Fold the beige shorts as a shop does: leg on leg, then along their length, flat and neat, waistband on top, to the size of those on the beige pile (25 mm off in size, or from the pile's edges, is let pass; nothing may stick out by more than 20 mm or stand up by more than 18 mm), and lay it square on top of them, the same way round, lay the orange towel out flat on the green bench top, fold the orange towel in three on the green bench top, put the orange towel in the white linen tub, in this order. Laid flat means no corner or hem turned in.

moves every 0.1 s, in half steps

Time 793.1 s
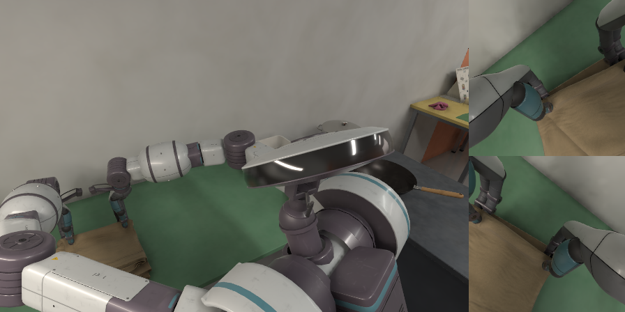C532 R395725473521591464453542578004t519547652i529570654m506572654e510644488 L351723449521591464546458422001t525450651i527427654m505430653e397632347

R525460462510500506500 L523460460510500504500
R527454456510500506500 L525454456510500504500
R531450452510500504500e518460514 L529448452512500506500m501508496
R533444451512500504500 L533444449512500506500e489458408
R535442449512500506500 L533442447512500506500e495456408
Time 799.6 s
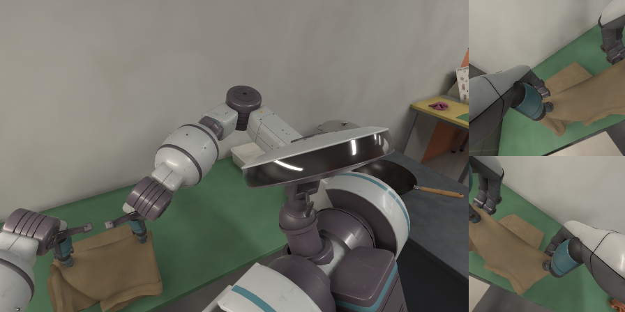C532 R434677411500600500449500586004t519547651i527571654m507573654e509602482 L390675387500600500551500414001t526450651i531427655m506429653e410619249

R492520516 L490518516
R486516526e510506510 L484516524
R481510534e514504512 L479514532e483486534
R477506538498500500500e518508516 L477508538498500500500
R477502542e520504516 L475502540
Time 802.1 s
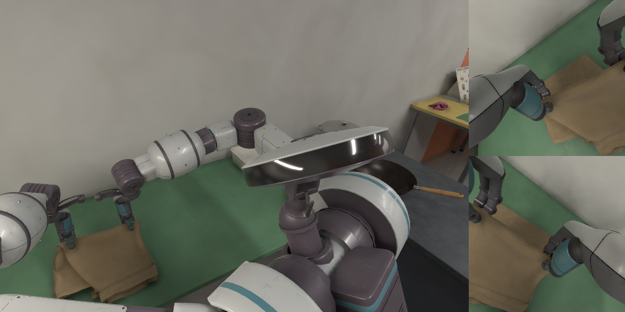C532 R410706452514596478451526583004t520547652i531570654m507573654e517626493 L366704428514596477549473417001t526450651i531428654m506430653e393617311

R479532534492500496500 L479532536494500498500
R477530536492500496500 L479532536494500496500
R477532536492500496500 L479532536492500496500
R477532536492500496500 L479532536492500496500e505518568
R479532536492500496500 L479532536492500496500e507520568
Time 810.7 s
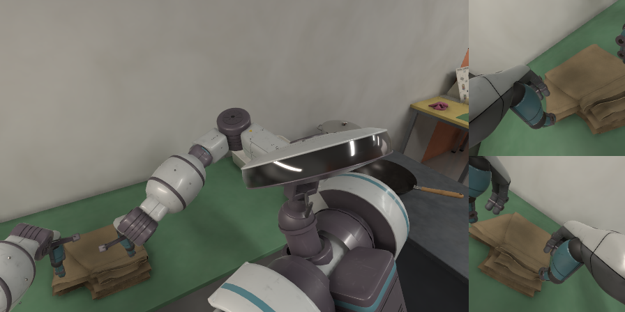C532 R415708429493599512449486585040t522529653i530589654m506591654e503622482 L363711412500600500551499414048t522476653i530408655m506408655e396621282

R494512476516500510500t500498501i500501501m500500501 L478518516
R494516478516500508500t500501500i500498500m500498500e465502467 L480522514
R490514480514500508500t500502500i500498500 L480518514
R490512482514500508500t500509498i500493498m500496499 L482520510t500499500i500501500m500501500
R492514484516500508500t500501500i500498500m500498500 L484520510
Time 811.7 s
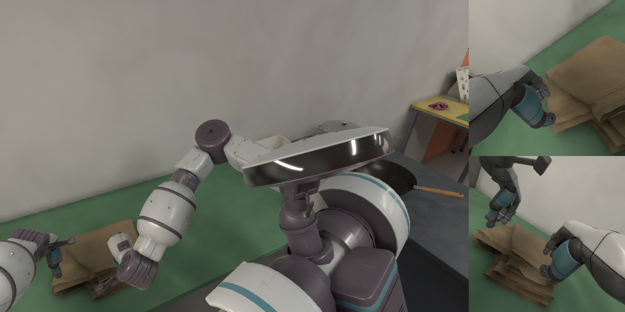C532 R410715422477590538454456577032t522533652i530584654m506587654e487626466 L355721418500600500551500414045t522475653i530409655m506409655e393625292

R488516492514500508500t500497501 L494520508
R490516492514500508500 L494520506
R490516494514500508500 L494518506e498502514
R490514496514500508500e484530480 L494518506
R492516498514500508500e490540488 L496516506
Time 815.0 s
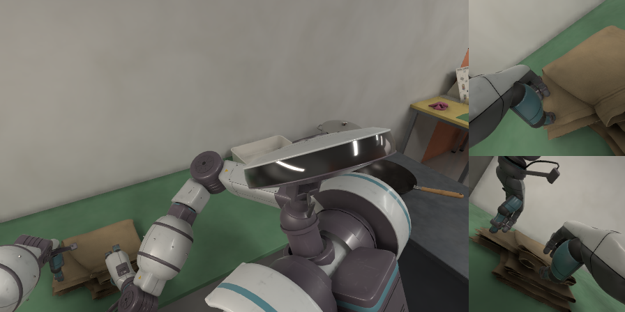C532 R404727423466575557462433564035t521530653i530586654m506586654e484652460 L353729421500600500551500414044t522474653i530409654m506409654e392629297

R494500508t500498501 Li500496501
R494500510t500499501 L498506500
R492500512 Lt500499500
R490502516
R490502518
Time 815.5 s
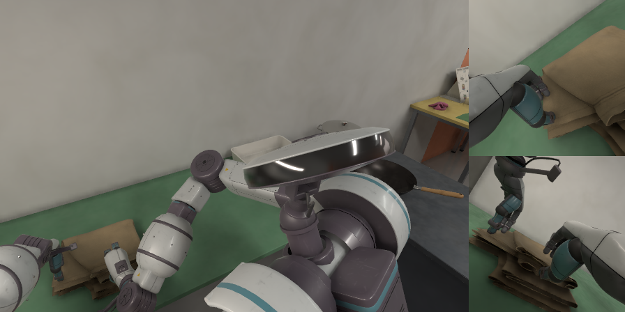C532 R402727425466575557462433564037t521529654i530586654m506586654e485651461 L353729421500600500551500414044t522473653i530408655m506409654e392629297

R490502518t501501500 Lt500500499i499498500
R490502516e500490502 Lt500501500
R490502516
R490500514 Li500498500
R492502512 Li500499500
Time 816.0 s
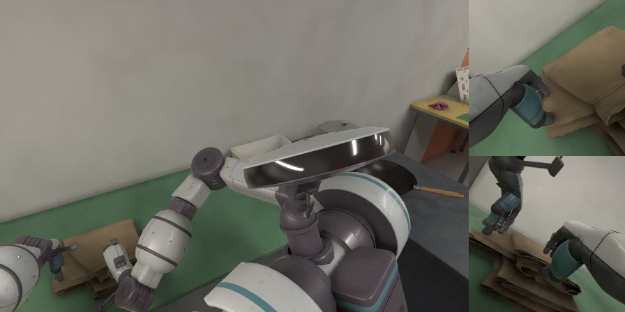C532 R400726429466574557462433564036t522529654i530586654m506586654e485649463 L353729421500600500551500414045t522474653i530408655m506409654e392629297

R494502510t500501499
R496502506t500503499m500499500 Lt500501500
R498504502m500500501
R500504498t500510498i500496499m500498499 Li500499500
R500506496t500502500i500498500m500498500 Li500500501
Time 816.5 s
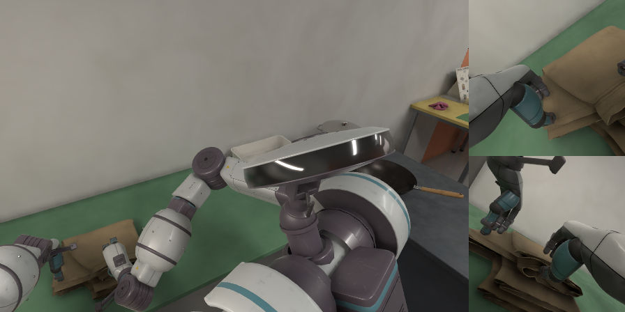C532 R399727430466575557462433564032t522532653i530585654m506585655e486649463 L353729421500600500551500414045t522474653i530408655m506409654e392629297

R500504496t500503501i500497501m500495500
R502504498t500500501i500498501
R502504498t500502500i500496500m500496500 Lt499501501i500500499
R502506498t500504500i500494500m500496500 Li500500499
R500506496t500506499i500495499m500498499
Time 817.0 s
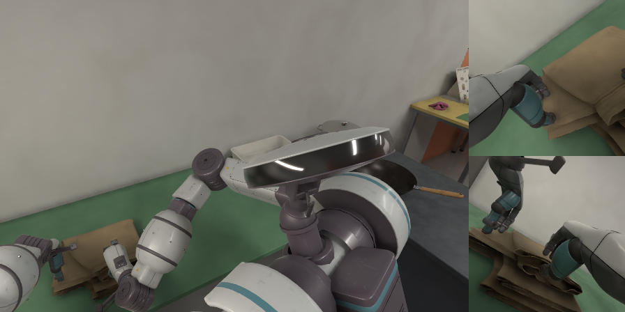C532 R400727430466574557462433564024t522536653i530581655m506580654e486650463 L353729421500600500551500414045t522474653i530409655m506409654e392629297

R500504496t500499500i500499500m500499500
R500504496t499500500i500498500m500497500
R502504498t500502501i500497501m500496501
R502506498t500502501i500496500m500496500 Lt499502499
R500506498t500503501i500494500m500495500
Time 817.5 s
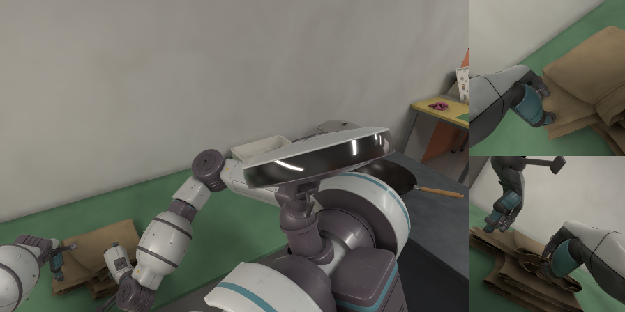C532 R400728429466574557462433564015t522540653i530576655m506575655e486651462 L353729421500600500551500414045t522474654i530409654m506409654e392629297

R500506496t500504500i500494500m500495500
Rt500504500i500494500m500495500
R502504498t500505500i500494500m500495500
R500504498i500493500m500494500 Lt500496500i500502500m500502500
Rt500505500i500493500m500494500 Lt501492499i500505499m500503499
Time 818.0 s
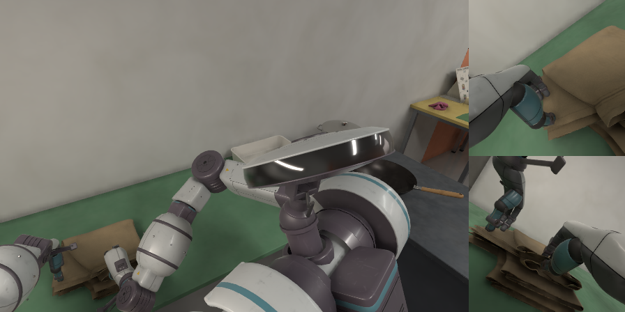C532 R401729428466574557462433564002t522546653i530568655m506569655e485652462 L353729421500600500551500414046t521475653i530409654m506409654e392629297

Rt499505499i500492498m500494499 L500506498t501490499i500506499m500504499
Rt500507499i500495498m500493499
Rt501514496i499487496m500495497 Lt500497500i500503500
Rt503525490i498480492m501491495 Lt499500500
Rt504536484i498472488m501487493 Lt499502501i500501501m500500501
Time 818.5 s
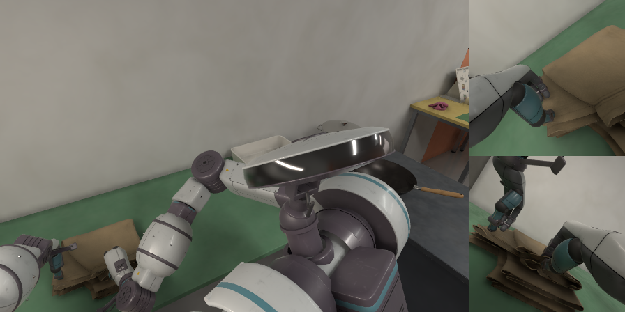C532 R401729428466574557462433564000t521547654i529566656m506564655e485652462 L353729421500600500551500414034t522468652i530413654m506413654e392629297

hold
Rm501489494
Lm500502500
R500502500
R500502498 Li500501500
R502502496m500489494
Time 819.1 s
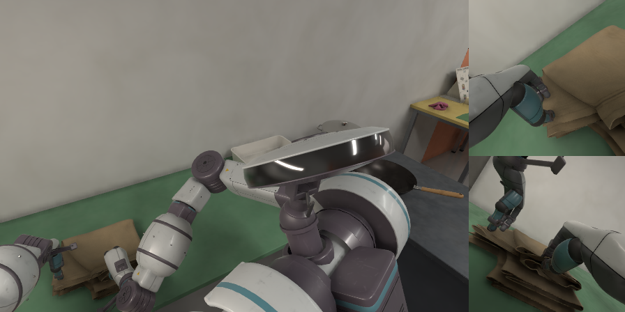C532 R401729428466574557462433564000t521547654i530565656m506563655e485652462 L353729421500600500551500414034t522468653i530413655m506414654e392629297

R504502492
R504502492
R504500492e494496494
R504500494
R502500494
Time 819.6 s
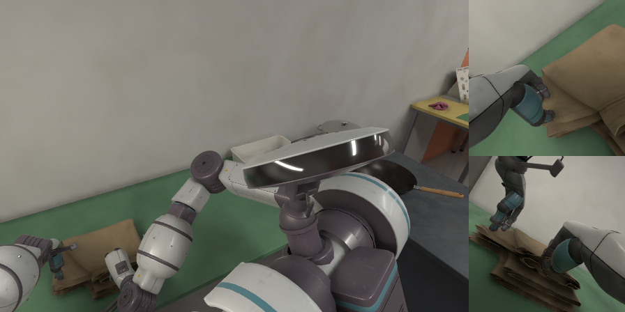C532 R402729426466574557462433564000t521547654i530565656m505562654e485652461 L353729421500600500551500414034t522468653i530413655m506414654e392629297

R502500494
R502500492
R504500492
R504500492
R504500494
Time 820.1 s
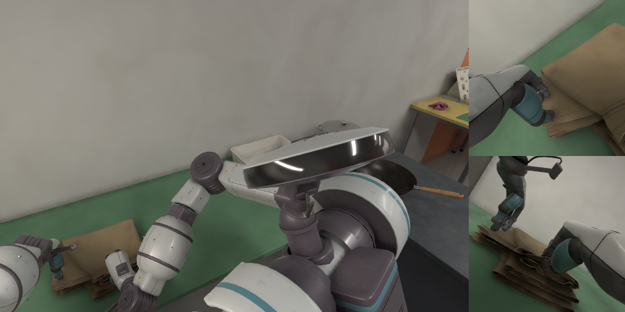C532 R403729424466574557462433564000t521547654i530565656m505561654e484652460 L353729421500600500551500414034t522468653i530414655m506414654e392629297

R502500494
R502500492
R504502492
R504502492
R504500492
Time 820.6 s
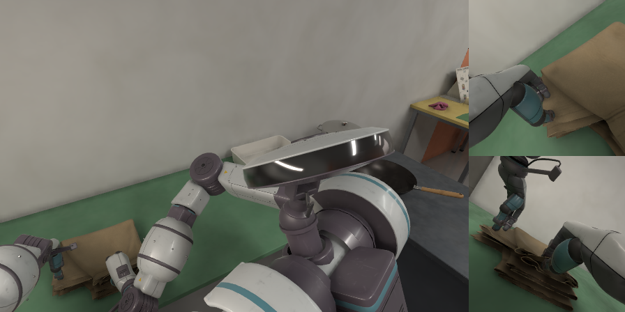C532 R404729422466574557462433564000t521547654i530565656m505561654e484653460 L353729421500600500551500414034t522468653i530414655m506414654e392629297

R504500494e494490494
R502500496e492486492
Re496492496
hold
hold
hold
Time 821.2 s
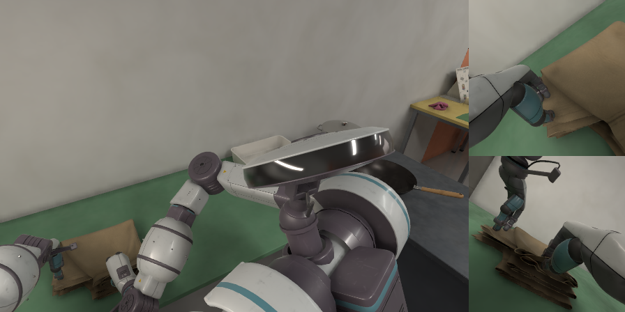C532 R404729421466574557462433564000t521547654i530565656m505561654e483652459 L353729421500600500551500414034t522468653i530414655m506414654e392629297

hold
R502500498e496490496
R504498496e494482496
hold
hold
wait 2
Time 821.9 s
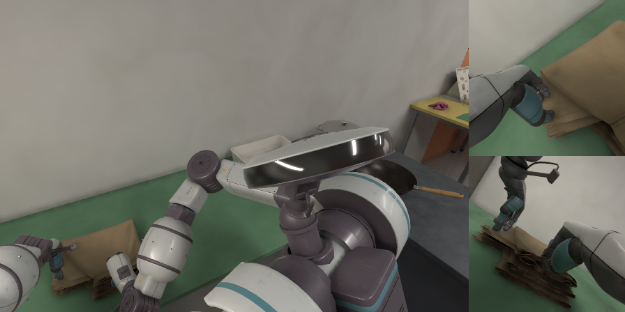C532 R405728421466574557462433564000t521547654i530565656m505561654e482649458 L353729421500600500551500414034t522468653i530414655m506414654e392629297

L500488500498510502500
L500468502498520504500t500502500
L498456506498524504500t500505500i500497500m500496500
L500456508498524504500t500502500i500499500m500498500e502478500
L500462510498524504500t500505500i500495500m500495500
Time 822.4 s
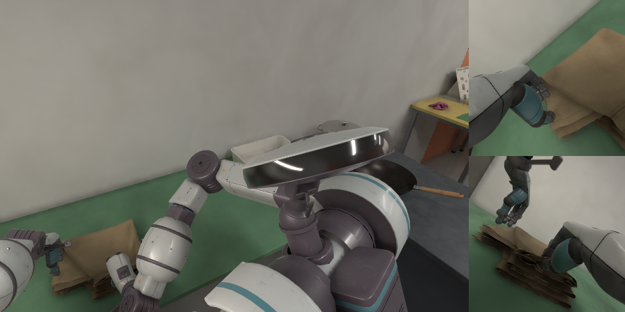C532 R405728421466574557462433564000t521547654i530565656m505561654e482649458 L353722422497600499537500407039t521472653i530412655m506412654e393626296

L500470512498524504500t500501500i500499500m500499500
L500484512500528502500t500505500i500495500m500495500
L498486516502530502500t500501500i500499500m500499500
L500488520502532504500t500505500i500496500m500496500
L502490524502532504500t500501500i500499500m500499500
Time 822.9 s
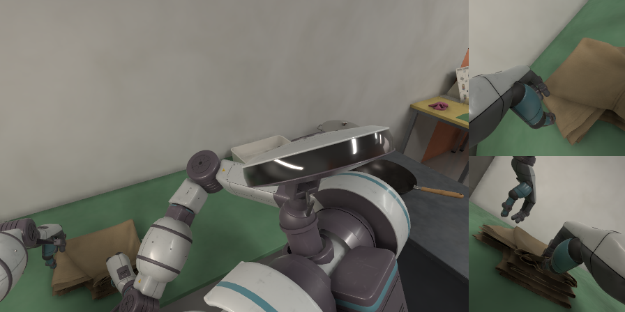C532 R405729421466574557462433564000t521547654i530565656m505561654e482649458 L353716426493600500512501401047t521475653i530408655m506408654e392628298

L504490530502532504500t500505500i500496500m500496500e498518522
L505492532502532504500t500501500i500499500m500499500
L505492536502532504500t500504500i500496500m500496500
L503494534502530504500t500501500i500499500m500499500
L505494536502532506500t500504500i500496500m500496500
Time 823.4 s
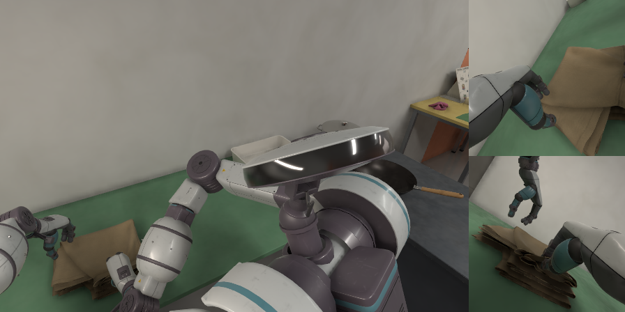C532 R405728421466574557462433564000t521547654i530565656m505561654e482649458 L353714434489599505483503401055t521480653i530404655m506404654e392634306

L505494536502532506500t500501500i500499500m500499500
L507494538502532504500t500504500i500496500m500496500e499516548
L505494538502530504500t500501500i500499500m500499500
L505496536502532504500t500505500i500496500m500496500
L503498532502532504500t501501500i500499500m500499500
